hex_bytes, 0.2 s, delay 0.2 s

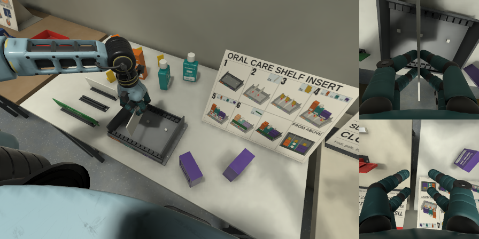R 416 327 76, 0 100 0, -93 0 37, 30, tips 19 -23 131, 19 23 131, -19 23 131, -19 -23 131. L -149 484 363, -1 100 2, 96 2 -29, 0, tips 19 7 131, 19 -8 131, -19 -8 131, -19 8 131. Base. Head 22 57. Camera 1482, 0 84 54, 100 0 0

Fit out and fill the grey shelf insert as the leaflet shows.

800800800800800800BAF80080080080080080080080080080080080080282689B8007FE828FFF800800800800800800800800800800800800800800800800800
